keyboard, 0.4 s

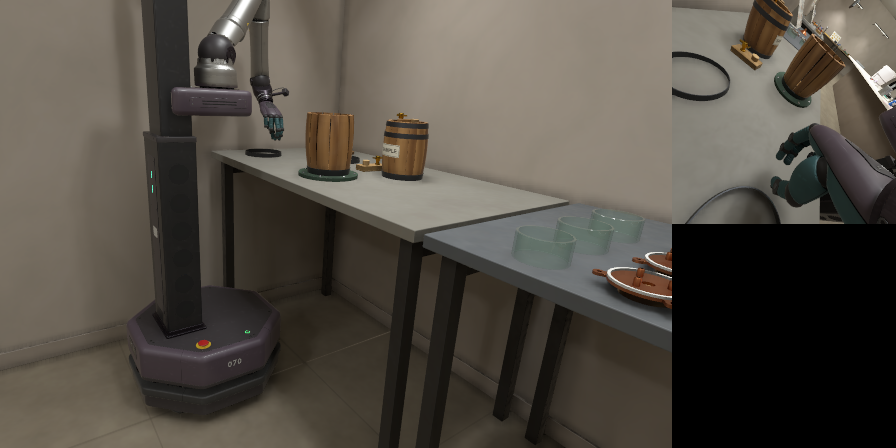R -231 186 1740, 1 100 0, 54 0 -84, 24, tips 15 27 124, 23 66 125, 6 66 125, -10 40 66, -21 40 59. Base. Camera 1073, 2 29 96, 100 -6 0

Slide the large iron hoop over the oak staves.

> a5 f25 w6 q1 j1
